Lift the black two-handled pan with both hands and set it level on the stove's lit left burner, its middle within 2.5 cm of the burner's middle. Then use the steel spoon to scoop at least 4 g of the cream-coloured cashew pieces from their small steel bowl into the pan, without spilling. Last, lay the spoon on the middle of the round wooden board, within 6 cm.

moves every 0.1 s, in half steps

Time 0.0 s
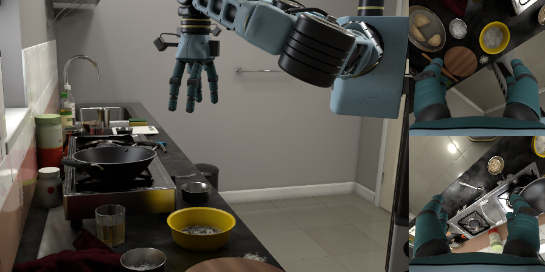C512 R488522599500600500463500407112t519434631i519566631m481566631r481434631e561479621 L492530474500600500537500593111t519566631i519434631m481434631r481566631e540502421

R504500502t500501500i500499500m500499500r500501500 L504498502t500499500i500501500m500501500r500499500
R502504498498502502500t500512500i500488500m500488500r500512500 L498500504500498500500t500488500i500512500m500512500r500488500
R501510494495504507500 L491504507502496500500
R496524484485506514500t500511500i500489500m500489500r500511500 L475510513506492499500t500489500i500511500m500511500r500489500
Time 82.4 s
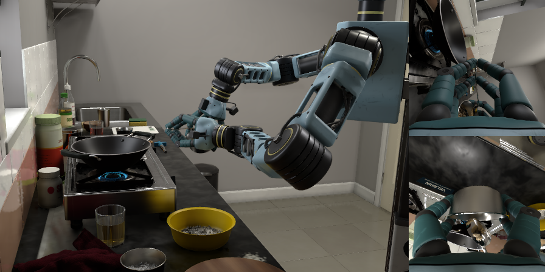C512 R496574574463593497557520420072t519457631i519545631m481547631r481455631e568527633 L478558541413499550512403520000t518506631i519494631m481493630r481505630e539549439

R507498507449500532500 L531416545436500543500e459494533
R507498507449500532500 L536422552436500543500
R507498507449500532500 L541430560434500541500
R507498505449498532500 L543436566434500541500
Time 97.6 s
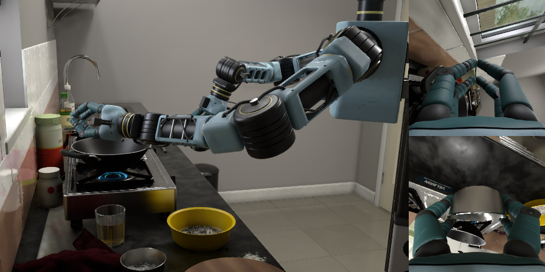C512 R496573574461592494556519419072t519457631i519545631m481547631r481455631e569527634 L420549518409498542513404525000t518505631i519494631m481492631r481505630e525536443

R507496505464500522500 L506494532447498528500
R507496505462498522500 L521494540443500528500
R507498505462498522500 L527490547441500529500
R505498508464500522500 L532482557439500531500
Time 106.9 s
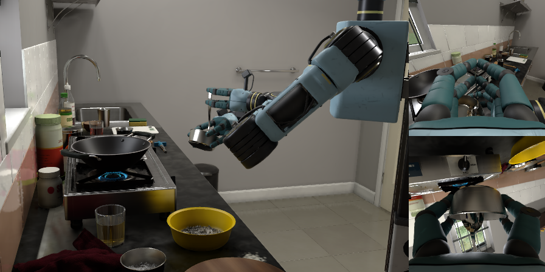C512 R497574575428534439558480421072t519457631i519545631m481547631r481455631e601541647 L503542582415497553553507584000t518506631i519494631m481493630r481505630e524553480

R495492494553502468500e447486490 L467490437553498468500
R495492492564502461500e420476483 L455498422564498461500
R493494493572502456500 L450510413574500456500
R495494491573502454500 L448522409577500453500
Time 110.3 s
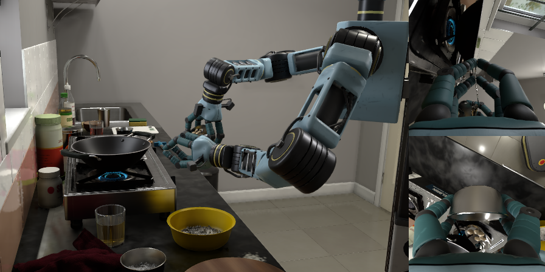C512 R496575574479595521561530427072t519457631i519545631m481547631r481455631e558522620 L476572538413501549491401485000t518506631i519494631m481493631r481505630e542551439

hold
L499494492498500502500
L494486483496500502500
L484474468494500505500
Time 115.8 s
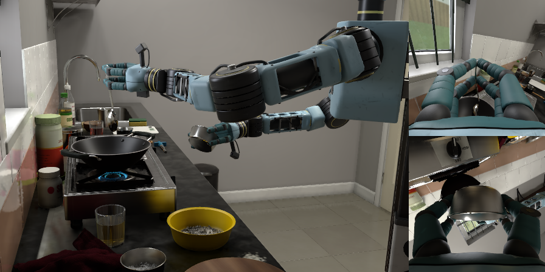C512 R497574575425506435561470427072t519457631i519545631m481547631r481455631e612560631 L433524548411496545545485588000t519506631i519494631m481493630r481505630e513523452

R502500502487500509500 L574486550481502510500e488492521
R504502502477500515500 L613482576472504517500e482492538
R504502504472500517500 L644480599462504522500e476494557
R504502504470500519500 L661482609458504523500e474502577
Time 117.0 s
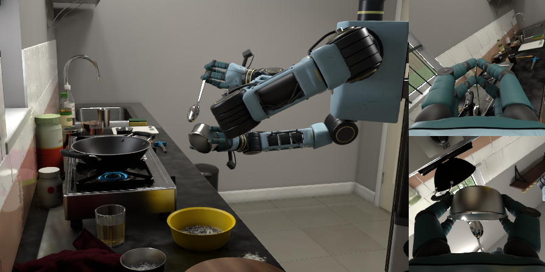C512 R497574576425479437566462435072t519457631i519545631m481547631r481455631e613570613 L503527596415496553543553573000t519506631i519494631m481493630r481506630e518541498

L597544556473504515500
L559544526483504510500
L527536503491502505500
hold
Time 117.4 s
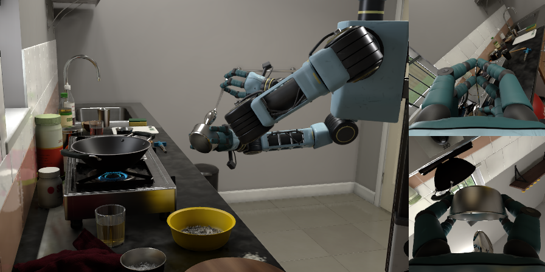C512 R497574577426479437566462435072t519457631i519545631m481547631r481455631e613570613 L516534603416497555540564565000t519505631i519494631m481493630r481506630e525546507

hold
hold
L502500498500502500500
hold
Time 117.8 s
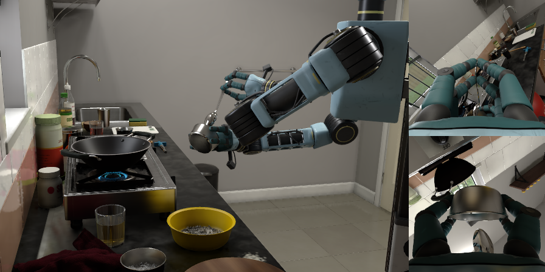C512 R497574577426479437566462435072t519457631i519545631m481547631r481455631e613570613 L516536603416497555540565565000t519505631i519494631m481493630r481506630e525547506

L502498498
L501500494
R501500494500500502500 L496510486498500500500
R501500494498498502500 L492522479496500502500
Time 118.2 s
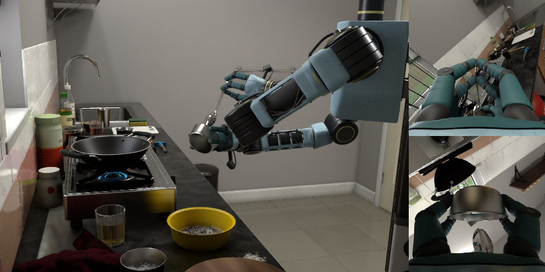C512 R497574576426478437566462435072t519457631i519545631m481547631r481455631e613570613 L516536603417497555541565564000t519505631i519494631m481493630r481506630e525547506

R501500494496498502500 L489530475492500505500
R500500496494500503500 L487532473491498507500
R500498498494500505500 L487534473489500507500e487500471
R502500498494500505500 L485530472491500505500e487498471
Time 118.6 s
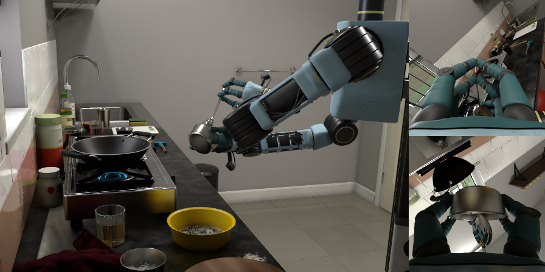C512 R497574576426476437567462436072t519457631i519545631m481547631r481455631e613571611 L514541599417497555539569562000t519505631i519494631m481493630r481506630e523548501

R502500498494500505500 L485522472498500500500e489500469
L485514470508498495500e493504469
R502498498 L485504470519498488500
L485496470527500485500
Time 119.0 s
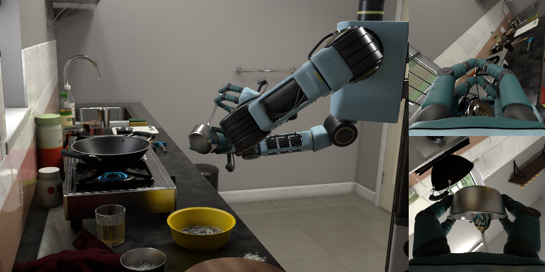C512 R497574576427472438568462437072t519457631i519545631m481547631r481455631e612571610 L511545595417498555539569562000t519505631i519494631m481493630r481506630e522548495

L485496472528500483500t500480489r500474483
L489502477527500485500
L494510485519500488500
L499516494511500493500
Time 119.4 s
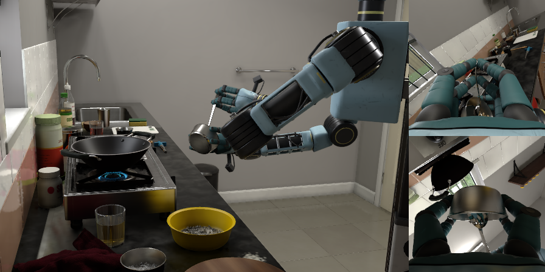C512 R497574576427472438568462437072t519457631i519545631m481547631r481455631e612571610 L508545590416497555545554571000t518505631i519494631m481494630r481507630e522550491

L504520502508500495500
L507522507502498500500
L512524515494498505500
R502498498504500498500 L517524522487500508500e505498526
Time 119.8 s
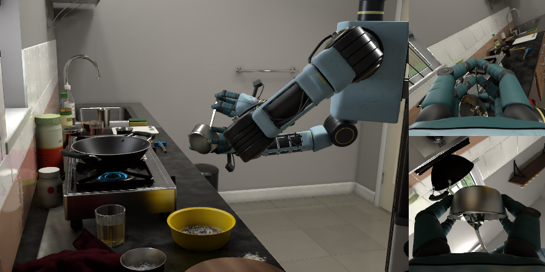C512 R497574576427472438568462437072t519457631i519545631m481547631r481455631e612571610 L509549591416497554545550573000t518506631i519494631m481494630r481506630e524552491

R502496498509500493500 L519520524485500510500
R502494498519500488500 L514508517492500505500
R502492498536500480500 L499488494515500490500
R499492494549498470500 L485468472536500478500
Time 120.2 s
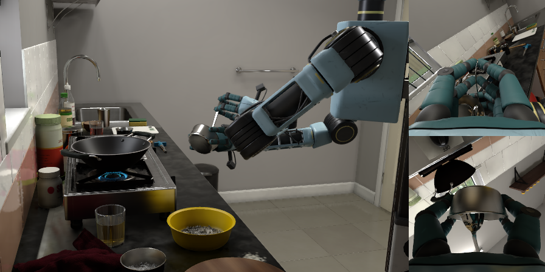C512 R497574576425484435565463434072t519457631i519545631m481547631r481455631e613569616 L511551594416497554544555571000t518506631i519494631m481493630r481506630e525552495

R499490492557498466500 L475460454549500468500
R499492492557500466500 L470458445555502466500e494504442
R502494498553502470500e425346641 L468464445555500468500e494502442
R504494504543502473500 L470472447549500470500
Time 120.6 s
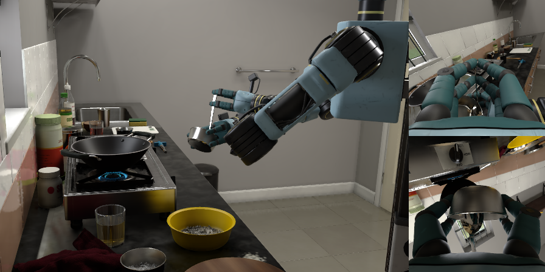C512 R496574574426516435560473425072t519457631i519545631m481547631r481455631e606550641 L506545588416497554551528581000t518506631i519494631m481493631r481505630e524553486

R504492504538500476500e451412550 L475480452544500475500
R502492500536500478500e468462516 L477484454540500477500
R498492496543502473500e465488496 L474488449544500475500
R495494492555502468500e442488486 L462492434555500466500
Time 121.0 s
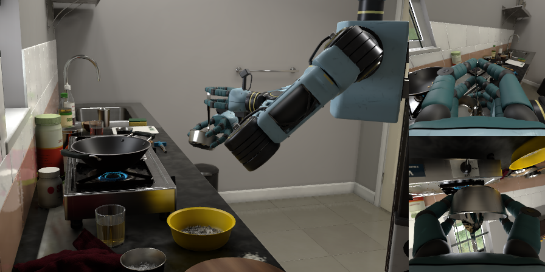C512 R497574575430541441557483420072t519457631i519545631m481547631r481455631e599540647 L502542580415496553553499585000t518506631i519494631m481493630r481505630e524553477

R493492493566502460500e417476479 L453500421568500458500
R493494491572502456500e394464468 L448510413575498453500
R495494491575502453500 L448524411579498453500
R497494488575500453500 L450540411581498451500
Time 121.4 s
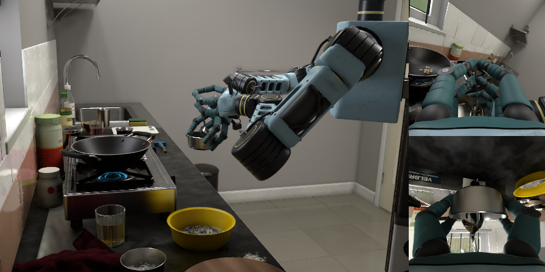C512 R496574574445577468554504416072t519457631i519545631m481547631r481455631e584535643 L492543565414497551546450574000t518506631i519494631m481493631r481505630e528553462

R499496488575500453500 L452556415583500449500
R499496488573500454500 L455572422585500446500e544492421
R499498488572500456500e392438393 L462584432585500446500e542494439
R499498490566500458500 L470590445581500449500e540502457
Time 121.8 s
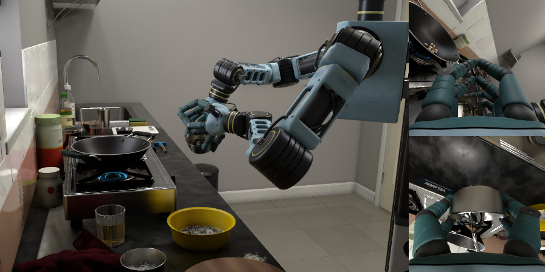C512 R496575574465594501557522421072t519457631i519545631m481547631r481455631e564526628 L485552553413498550528415545000t518506631i519494631m481493631r481505630e535552448

R501498492553500466500 L479588460575500453500e535508474
R503498494538500476500 L487580473566500458500
R506500495523498485500 L494570485556500464500
R504502498513498491500 L497562492549500468500t500478488i500529481r500476485
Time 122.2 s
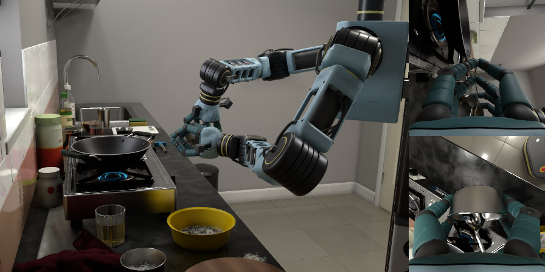C512 R495575574483594530562534430072t519457631i519545631m481547631r481455631e555520615 L480568546413500549501400501000t518506631i519494631m481493631r481505630e541554445

L499552494540500475500
R504500500500500498500 L497536490530500481500
R504500500494500503500 L492516483
R504498500491500507500 L487500477506500495500
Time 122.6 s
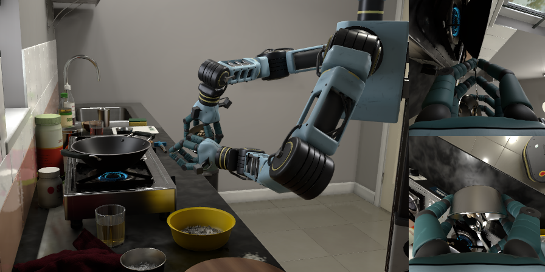C512 R495575573485593532563534431072t519457631i519545631m481547631r481455631e555520614 L480575544413501549490402483000t518506631i519494631m481493630r481505630e544556445

R504498502487500508500 L485488473498500502500
R504498502487500509500 L485482472494500505500
R504498504487500508500 L487480475492500505500
R504498502489500507500 L490482481
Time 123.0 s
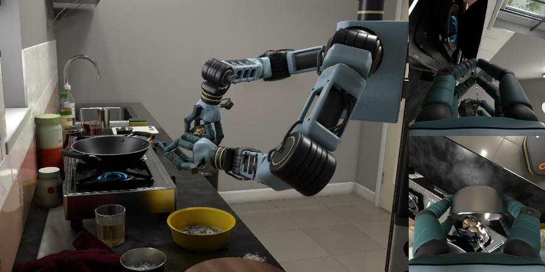C512 R496575573480595525562532428072t519457631i519545631m481547631r481455631e557521618 L476573539413501549490402484000t518506631i519494631m481493630r481505630e543552441

L494486487496500502500
hold
hold
hold
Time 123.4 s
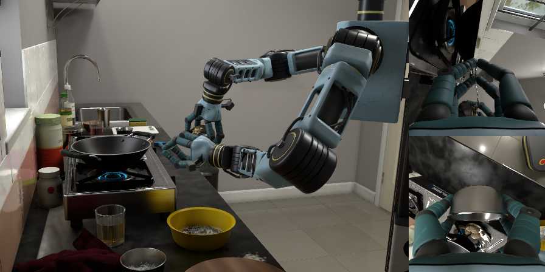C512 R496575573478595522561531427072t519457631i519545631m481547631r481455631e558522620 L475572537413501549491401486000t518506631i519494631m481493630r481505630e542551439

hold
hold
hold
R504500504 L502498504
R505500506
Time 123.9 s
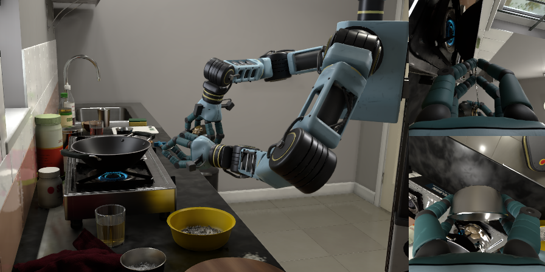C512 R496575573478595522561531427072t519457631i519545631m481547631r481455631e558522620 L475572537413500549491401486000t518506631i519494631m481493630r481505630e542551439

hold
hold
hold
L499494492498500502500
L496486482
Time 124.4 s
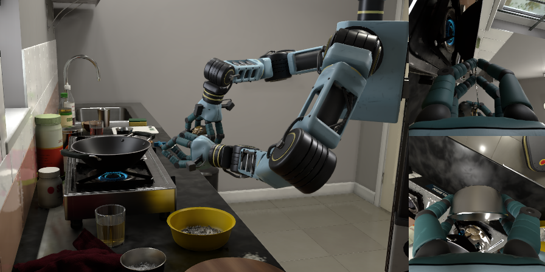C512 R496575574478595522561531427072t519457631i519545631m481547631r481455631e558522620 L475572538413500549491401486000t518506631i519494631m481493630r481505630e542551439

L486474467494500505500
L475464456492500505500
L456452449491498505500e482444464
L438444447492496505500e478442468
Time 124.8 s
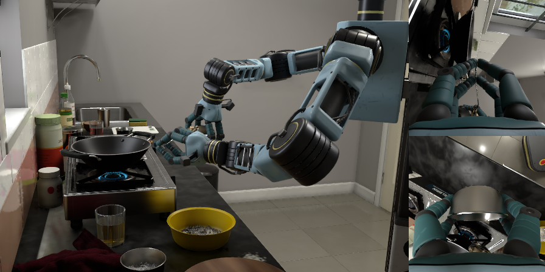C512 R496575574478595522561531427072t519457631i519545631m481547631r481455631e558522620 L471567531413500549494401490000t518506631i519494631m481493630r481505630e541544434

L422436446492496505500
R502498502 L412432449492494505500
L405436456491494507500
L401444463489494507500
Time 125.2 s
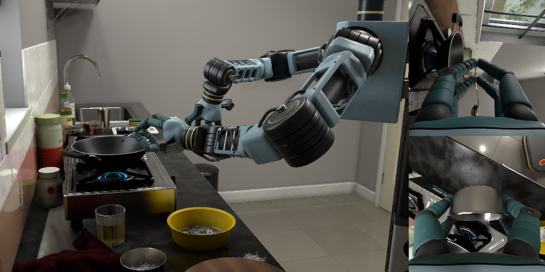C512 R496575574478595522561531427072t519457631i519545631m481547631r481455631e558522620 L458557523412500547496400494000t518506631i519494631m481493630r481505630e537535430

R502500500494500505500 L401460475485494510500
R502502500487502508500 L398474483481496510500
R504508498475502515500 L397486493479496510500
R504512500466504522500 L397490497477496513500
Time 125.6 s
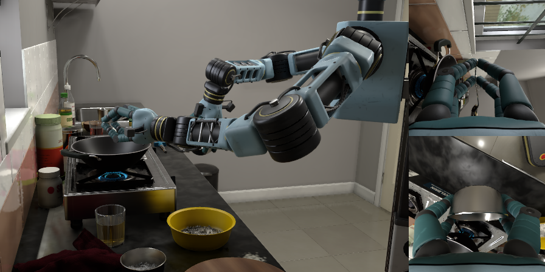C512 R496575573476595518560529425072t519457631i519545631m481547631r481455631e560523623 L440551518411499545502400503000t518506631i519494631m481493630r481505630e533535434

R504514498459504529500 L401490501477494513500
R504516498457506531500 L412492502473494515500e458508553
R504522496455506529500 L432492507468496518500
R504530496457506529500 L457492515460498521500
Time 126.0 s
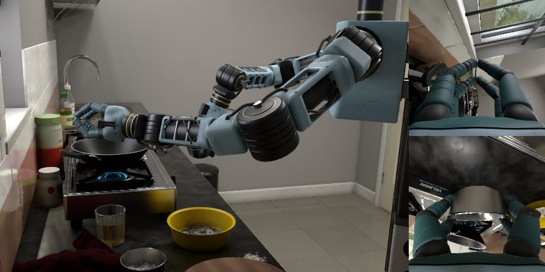C512 R495578572459591494553519417072t519457631i519545631m481547631r481455631e569529633 L422550518409498542511403519000t518506631i519494631m481493630r481505630e526537442

R503546494461504526500 L487492524452498523500
R503562492468504522500 L507494531447498526500
R501580490472502519500 L521494540443498528500
R499590490476502517500 L527492547441500531500
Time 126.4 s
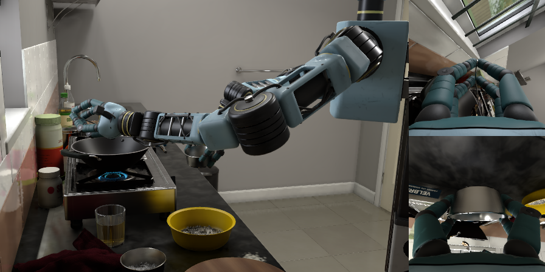C512 R495588570447582478549508413072t519457631i519545631m481547631r481455631e578538636 L420549523409497542524415547000t518506631i519494631m481493630r481505630e523535445

R499594490477502515500e531548491 L530482557441500531500
R501592490481502514500e527544485 L535474565439500531500t501478487i499530480m499530479r499476485
R503582492485502512500 L540466572437500531500
R503568494489502507500 L543466578435502533500
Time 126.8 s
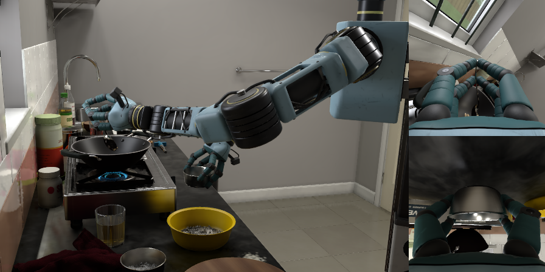C512 R494603568440574469547501412072t519457631i519545631m481547631r481455631e583546634 L426545533410496543537443573000t518506631i519494631m481493630r481505630e519532448

R504554496 L545472582435502533500
R502542500498500502500 L545480583437502533500
R502532500 L540488574445500528500e474486541
R502524500 L533490559456500521500
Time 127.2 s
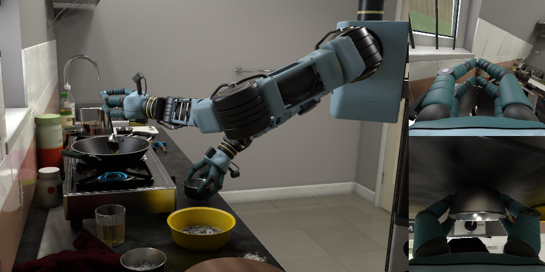C512 R494611568439572467547500412072t519457631i519545631m481547631r481455631e585550632 L433541547411496545545481587000t518506631i519494631m481493630r481506630e515530454

R502516500 L520476532
L509456509492500503500
R502502500 L499430490508502497500
L494416481513500494500
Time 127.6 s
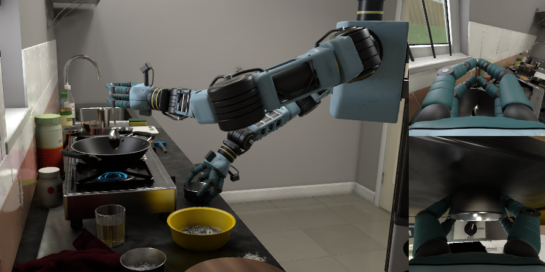C512 R494613568439572467547500412072t519457631i519545631m481547631r481455631e585550631 L435537551411496545545492589000t518506631i519494631m481493630r481506630e513527455

L494422481513500494500i499530480m499529480r499475485
L496440486509500495500
L499466492506500497500
hold
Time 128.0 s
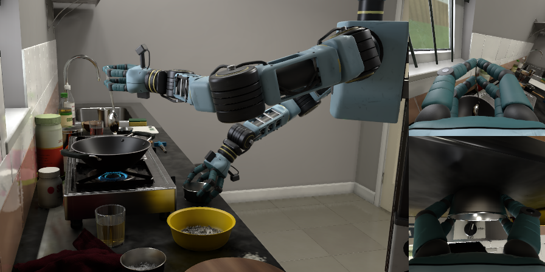C512 R494614568439572467547500412072t519457631i519545631m481547631r481455631e585550631 L433525548411496545545484588000t518506631i519494631m481493630r481506630e513523453

hold
hold
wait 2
Le502514504
Rt500515499m500476499r500523498 Le505524506
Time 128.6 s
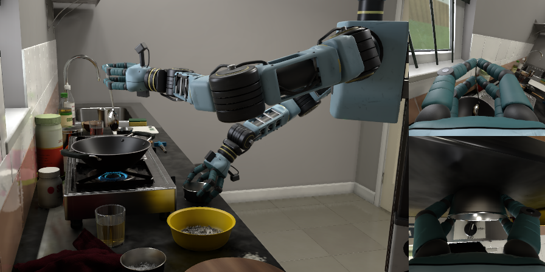C512 R494614568439572467547500412072t519457631i519545631m481547631r481455631e585550631 L433524547411496545545484588000t518506631i519494631m481493630r481506630e513523452

Rt500507500i500489500m500489500r500511500 L506496497504504500500
Rt500499500i500501500m500501500r500499500 L511492493508508501500
Rt500498500i500502500m500502500r500498500 L522488481516516500500
R504500500t500496500i500504500m500504500r500496500 L534484466524526499500
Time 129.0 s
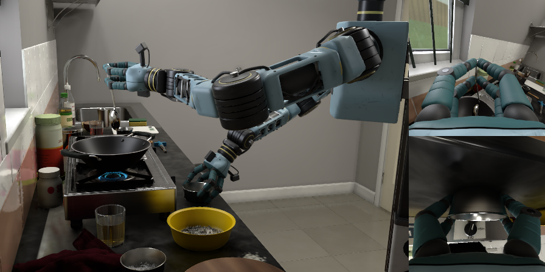C512 R494614568439572467547500412075t519456631i519547631m481549630r481453631e585550631 L434523546413494548549480585000t518506631i519494631m481493630r481506630e515526450

Rt500487500i500511500m500510500r500489500 L548486446530536495500
Rt500477499i500522499m500520499r500477499 L559492429531544491500
R502500500t500477499i500524498m500516500r500482500 L561506419525542487500
Rt500487499i500519497m500509500r500489500 L557520419514536484500e580502421
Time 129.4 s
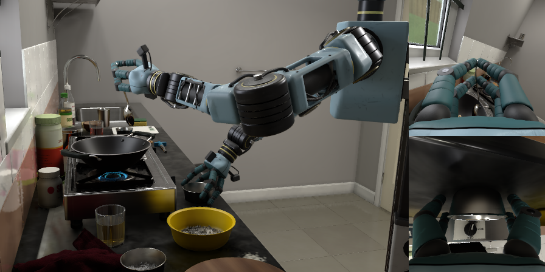C512 R494614568439572467547500412112t519435631i519565631m481565630r481436631e585551631 L443522536425488565564464568000t518506631i519494631m481493630r481506630e526525435

Rt500498500i500504499r500498500 L554528426506530485500
Rt500503501i500496501m500499501 L549530434502526486500
Ri500494502r500501500 L543530435500520484500
Ri500496501 L536534424498512484500
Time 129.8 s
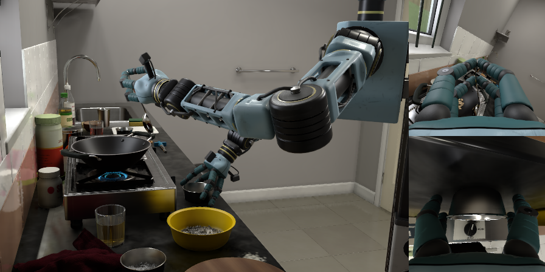C512 R494614568439572467547500412112t519433631i519568631m481567631r481434631e585550631 L452526525436492577571456554000t518506631i519494631m481493630r481506630e540531427

L536540405500506482500
R504496502 L542544389502506478500
R504490502 L547550382501504472500
R506482501 L549556380500500468500
